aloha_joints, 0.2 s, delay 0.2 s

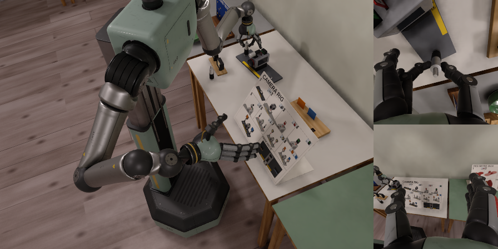R joints -20 43 46 139 -65 21 157, 418 -238 1309, 55 80 -23, 82 -57 0, 126, tips 0 -75 145, 23 74 147, 0 74 147, -23 74 147. L joints 5 13 89 81 -49 -95 -21, 170 678 871, 2 1 -100, -94 -33 -2, 15, tips 0 18 144, 23 -78 145, 0 -15 146, -23 -77 145. Torso joints 926. Base. Camera 584 -762 2082, -33 52 -79, 91 41 -11
[0.086, 0.223, 1.555, 1.408, -0.852, -1.651, -0.369, 0.12, 0.000, 0.018, 0.144, 0.023, -0.078, 0.145, 0.000, -0.015, 0.146, -0.023, -0.077, 0.145, -0.348, 0.758, 0.805, 2.429, -1.136, 0.371, 2.745, 1.00, 0.000, -0.075, 0.145, 0.023, 0.074, 0.147, 0.000, 0.074, 0.147, -0.023, 0.074, 0.147, 0.926, 0.000, 0.000, 0.000]

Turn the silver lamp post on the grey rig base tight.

[0.083, 0.213, 1.541, 1.424, -0.790, -1.651, -0.292, 0.14, 0.000, 0.020, 0.144, 0.023, -0.079, 0.145, 0.000, -0.016, 0.146, -0.023, -0.077, 0.145, -0.347, 0.759, 0.804, 2.428, -1.136, 0.371, 2.744, 1.00, 0.000, -0.075, 0.145, 0.023, 0.074, 0.147, 0.000, 0.074, 0.147, -0.023, 0.074, 0.147, 0.926, 0.000, 0.000, 0.000]
